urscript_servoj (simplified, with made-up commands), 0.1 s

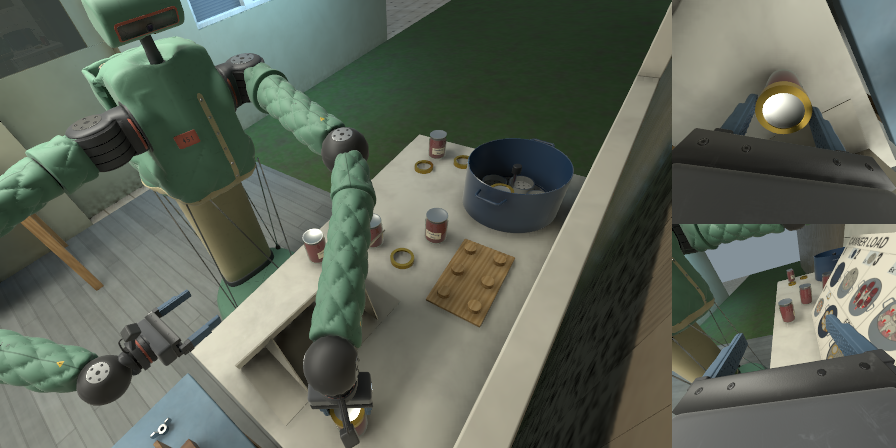R joints 88 75 -109 112 -7 60 -107, 602 -288 991, -17 98 -14, 99 17 0, 110. L joints 85 -2 -95 48 90 -83 8, 957 -175 886, 0 0 -100, -68 -74 0, 71. Torso joints 653. Base. Camera 1180 -261 1621, -60 40 -70, 66 74 -14
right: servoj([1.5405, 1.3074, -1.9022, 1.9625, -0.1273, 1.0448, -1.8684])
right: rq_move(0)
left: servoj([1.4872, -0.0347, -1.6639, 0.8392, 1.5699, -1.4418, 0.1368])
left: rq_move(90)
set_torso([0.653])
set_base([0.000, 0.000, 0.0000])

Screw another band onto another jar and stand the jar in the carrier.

right: servoj([1.5412, 1.3074, -1.9019, 1.9622, -0.1270, 1.0454, -1.8674])
left: servoj([1.4842, -0.0373, -1.6671, 0.8327, 1.5652, -1.4400, -0.3635])
left: rq_move(113)
set_base([0.000, 0.000, 0.0002])
